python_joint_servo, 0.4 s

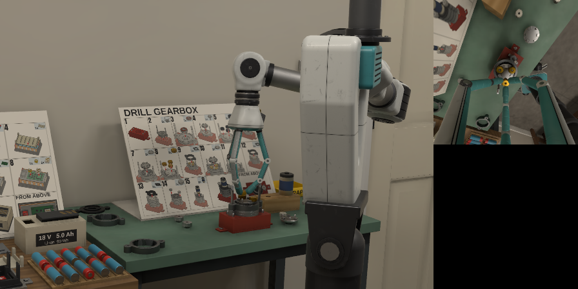R joints -38 69 44 125 -96 101 62, 282 -395 99, -2 11 -99, -76 65 9, 14, tips 0 -14 199, 11 6 199, -12 7 199. Torso joints 386. Base. Camera -153 1188 500, 30 -94 -18, -95 -31 4
arm.servo_j([-0.662, 1.209, 0.765, 2.178, -1.672, 1.754, 1.074])
arm.gripper.move(0.014)
arm.move_thumb(0.000, -0.014, 0.199)
arm.move_index(0.011, 0.006, 0.199)
arm.move_middle(-0.012, 0.007, 0.199)
torso.move(0.386)
base.move(0.000, 0.000, 0.000)

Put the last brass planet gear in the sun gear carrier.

arm.servo_j([-0.669, 1.198, 0.744, 2.176, -1.695, 1.732, 1.063])
arm.gripper.move(0.000)
arm.move_thumb(0.000, -0.012, 0.198)
arm.move_index(0.006, 0.004, 0.198)
arm.move_middle(-0.009, 0.004, 0.198)
